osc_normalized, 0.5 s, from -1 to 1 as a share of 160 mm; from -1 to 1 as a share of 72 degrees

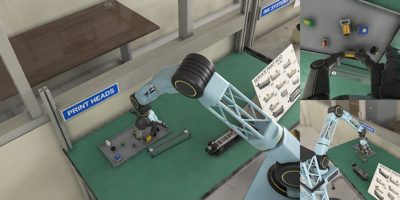R 752 -4 41, -1 -3 -100, -13 -99 3, 28, tips 0 -27 176, 30 108 170, 0 24 178, -30 108 170. Base. Camera 52 789 1279, 47 -56 -68, -81 -57 -8

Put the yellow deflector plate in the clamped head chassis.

[0.001, 0.001, 0.150, 0.000, 0.000, 0.000, 0.82, 0.000, 0.000, 0.000, 0.000, -0.055, 0.028, 0.000, -0.007, 0.000, 0.000, -0.030, 0.018, 0.000, 0.000, 0.000]
